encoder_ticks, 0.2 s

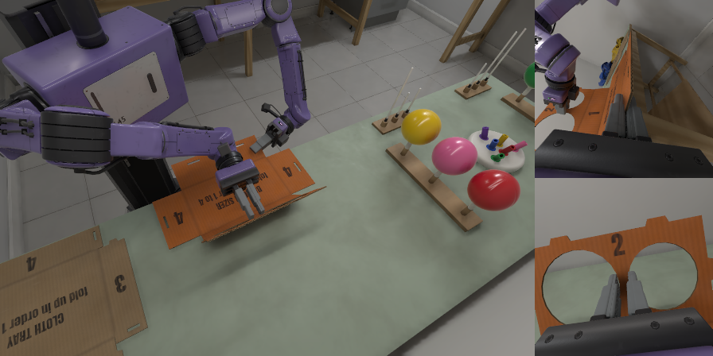R joints 116 -5 52 103 -1 130 89, 549 -25 137, 90 -41 -12, -42 -91 1, 15. L joints 112 65 20 105 39 -81 -14, 365 201 13, -12 -99 -9, -26 12 -96, 6. Torso joints 633. Base. Camera 745 -266 714, -33 47 -82, 79 61 3
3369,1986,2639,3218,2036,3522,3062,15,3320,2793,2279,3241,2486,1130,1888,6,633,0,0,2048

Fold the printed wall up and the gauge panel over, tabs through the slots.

3373,1989,2644,3228,2036,3523,3062,10,3319,2788,2280,3240,2489,1131,1893,4,633,0,0,2048
